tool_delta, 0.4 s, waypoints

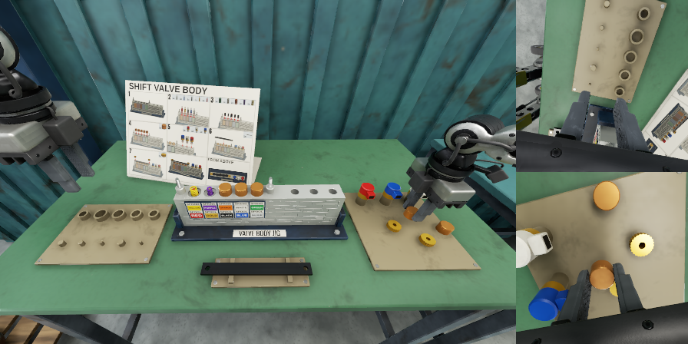R 380 384 313, 0 100 0, 1 0 -100, 28. L -326 240 271, 0 100 1, -1 -1 100, 30. Base. Head -8 40. Camera 441, 0 64 77, 100 0 0

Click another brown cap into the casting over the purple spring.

R361495429500500500490 L500500500
